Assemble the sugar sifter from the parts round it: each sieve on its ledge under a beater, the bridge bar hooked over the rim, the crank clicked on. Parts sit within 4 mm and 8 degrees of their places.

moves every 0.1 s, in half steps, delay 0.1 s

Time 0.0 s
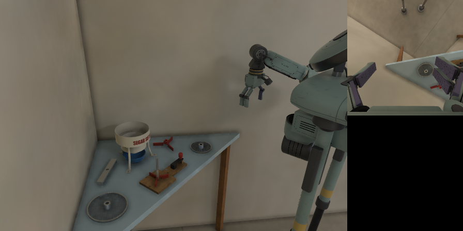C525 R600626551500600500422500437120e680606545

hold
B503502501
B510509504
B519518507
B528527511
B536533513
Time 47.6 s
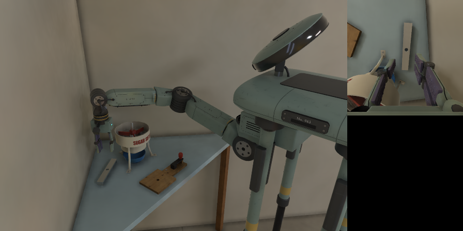C525 R424665512501600500401501513044e511612532

R493564494
R497544499
R500522500
hold
hold
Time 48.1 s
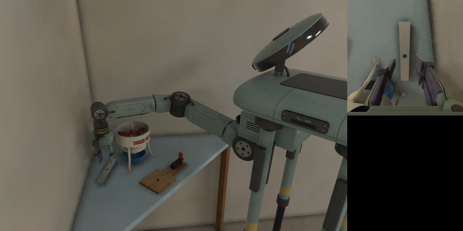C525 R423678511500600500401500517044e510619533

hold
R500512500
R502528499
R503544501
R501550502
R500544500
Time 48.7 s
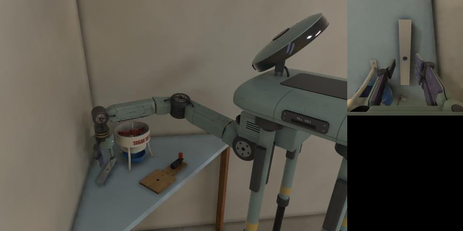C525 R423684511500600500401500517044e510621534

R499534498
R500522500
R500514500
R500508500
hold
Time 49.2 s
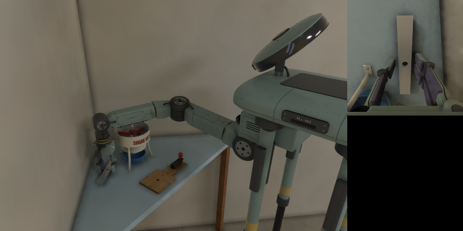C525 R423691511500600500401500517044e510625535

R500500500
R500498500500500500460
R500500500500500500460
R500500500500500500460
R500500500500500500460
hold
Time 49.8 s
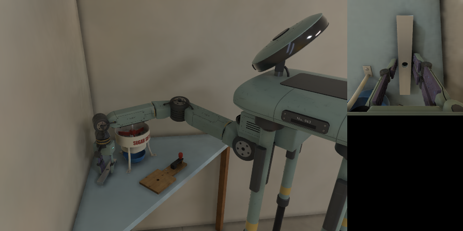C525 R423691511500600500401500517033e510625535

hold
hold
hold
hold
hold
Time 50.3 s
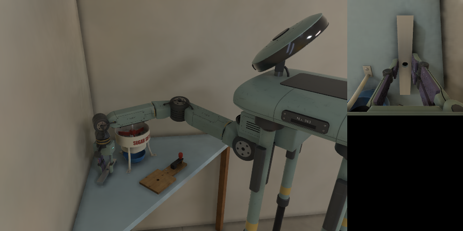C525 R423691511500600500401500517028e510625535

R500490500
R500478500
R494458500
R487448499
R486452497
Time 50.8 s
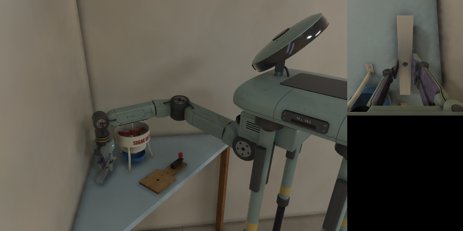C525 R422687511500600500401500517028e510624535

R490470498
R496486500
hold
R500498500
hold
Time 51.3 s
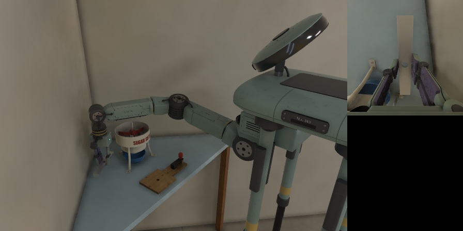C525 R420680510500600500401500517028e508621532

R500496500
R500484500
R500466500
R500438500
R500412500
R500394500
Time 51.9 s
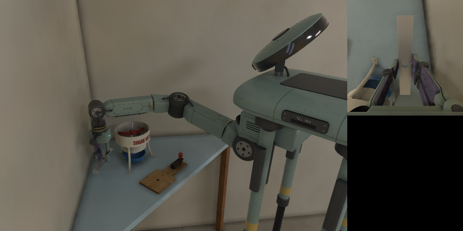C525 R420673511500600500401500517028e508618531

R500392500
R503392503
R512396508
R533410527500508500500
R552434545499518498500e545458529
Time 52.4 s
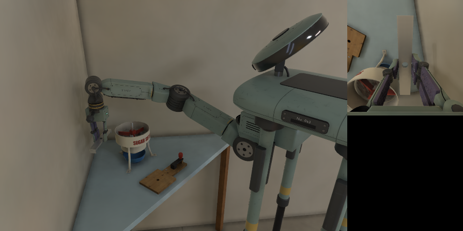C525 R421646511499600500401499517028e508606524

R560460555499528498500
R562478554499536498500
R560494549499538498500
R557498548499536498500
R559500551500536500500
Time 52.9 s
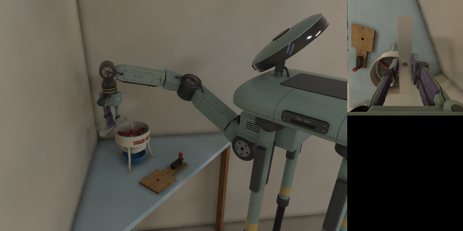C525 R437636525500600500410500544028e525597537

R562500554500536500500e561504552
R559500551499528498500e554510547
R548502543499516498500
R533508527499508498500
R519516514
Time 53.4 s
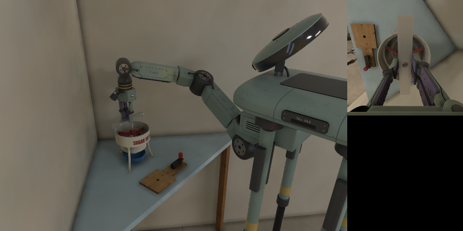C525 R450636537500600500422500563028e537598547

R507514506
hold
hold
hold
R497506499
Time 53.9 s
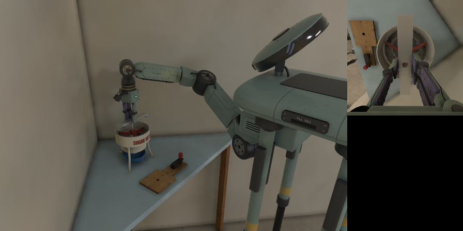C525 R452638539500600500423500564028e539599549

R497514499
R497520499
R500522500
R500530500
R500538500
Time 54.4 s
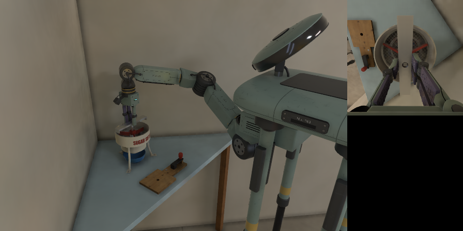C525 R452643539500600500423500564028e539600550

R499536498
R499524498
R499512498
hold
hold
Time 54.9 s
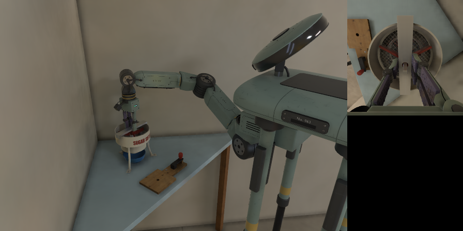C525 R452649538500600500423500564028e540603552

R500500500500500500517
hold
hold
hold
hold
hold
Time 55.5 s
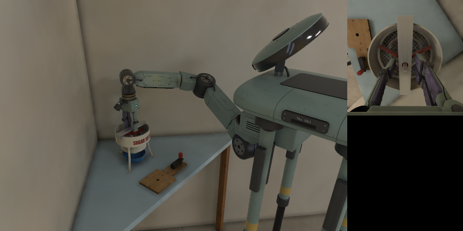C525 R452649538500600500423500564045e540603552

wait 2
R500484500
R502464499
R511438495
R527428486
R559446471e540488513
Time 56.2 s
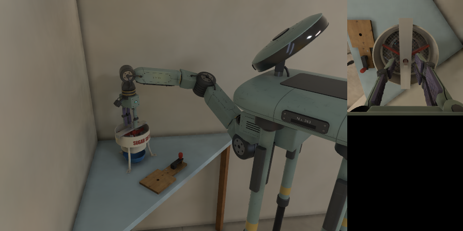C525 R452643538500600500423500564045e540600550

R589478458e568502532
R604502454
R605510451
R601530451499502498500
R592552455
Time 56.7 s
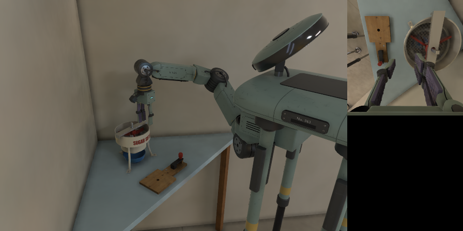C525 R473636528499600501423499564045e557598556

R581572461
R570582466
R565592468
R561596470
R550592475
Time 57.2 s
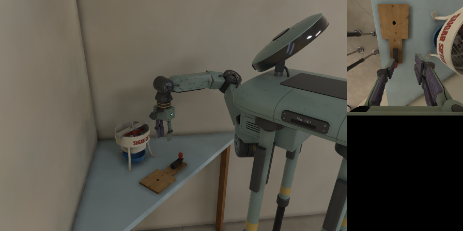C525 R494654519500600501424499564045e573603562

R537584480
R521566489
R509546496
R502524499
hold
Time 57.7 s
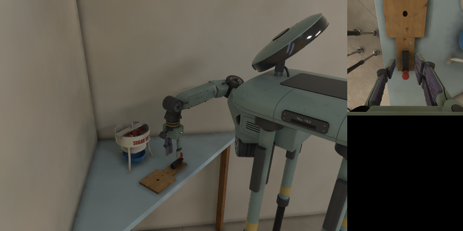C525 R502674515500600500424500565045e577611565

R500500500
hold
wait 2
R498516501
R499532503
R499548503
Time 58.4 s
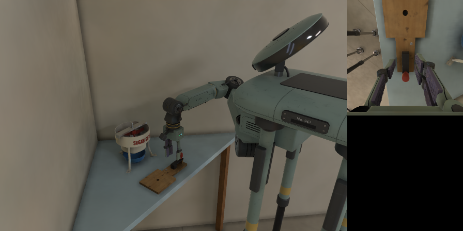C525 R502676515500600500424500565045e577611565

R499554503
R500550500
R500538500
R499524498
R500514500
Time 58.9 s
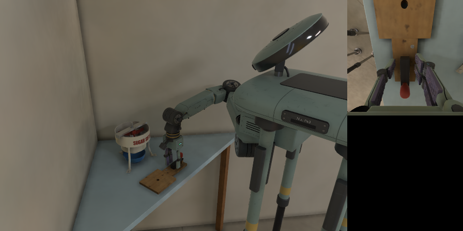C525 R502688515500600500424500564045e575617567

R500508500
hold
hold
R500500500500500500460
R500500500500500500460
R500500500500500500460
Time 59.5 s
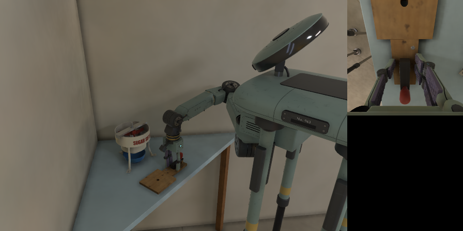C525 R502690515500600500424500564045e575617567

R500500500500500500460
hold
hold
hold
hold
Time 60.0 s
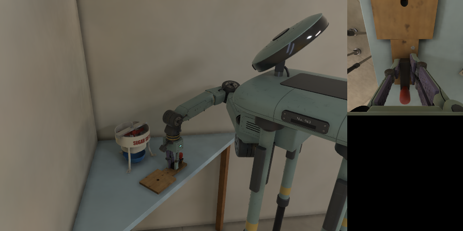C525 R502690515500600500424500564022e575617567

hold
hold
hold
hold
R500490500
R500480500
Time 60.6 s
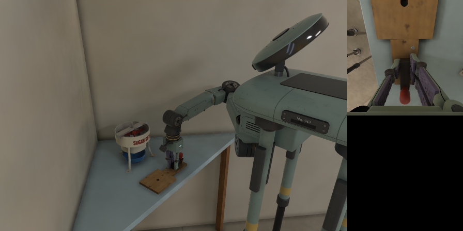C525 R502690515500600500424500564021e575617567

R500464500
R500454500
R500454500
R500466500
R500482500
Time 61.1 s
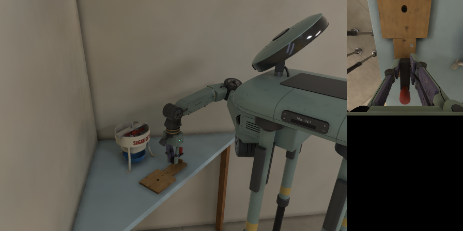C525 R502681515500600500424500564021e576613566

hold
hold
hold
R498486501
R495468504
R482442510
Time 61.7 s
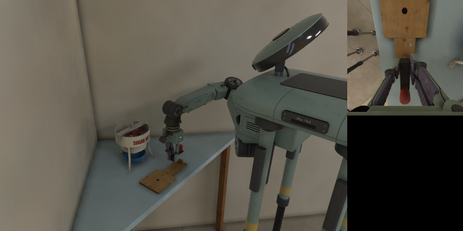C525 R502678515500600500424500564021e577612566

R468426516
R455414521
R451412523
R447412524
R443416529
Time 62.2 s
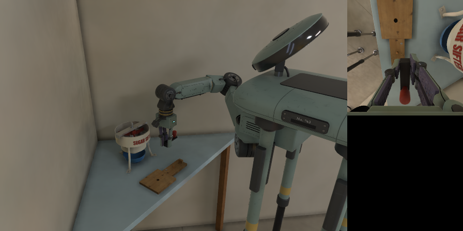C525 R493658519500600500424500564021e572605563

R435422532
R428432535
R419456539
R412476544
R408484545
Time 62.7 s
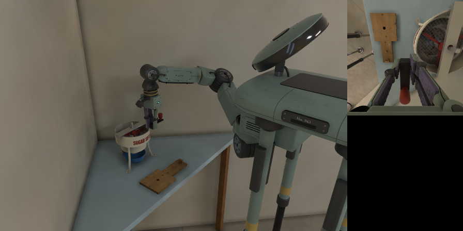C525 R476640527501600499424501564021e558599557

R412482544
R424484536
R441488529
R459500522
R475508513
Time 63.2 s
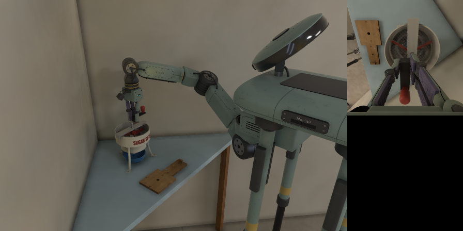C525 R455635537501600499424501564021e540600550

R489510505
hold
hold
hold
R501508502500498500500
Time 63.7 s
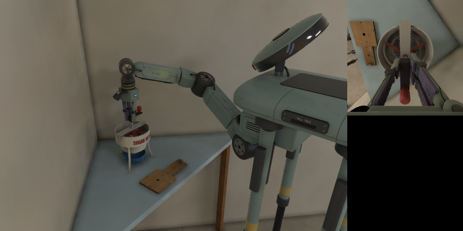C525 R452637539500600500424500564021e538601549

R499514503
R498518501
R500520500
R502522499
R500522500
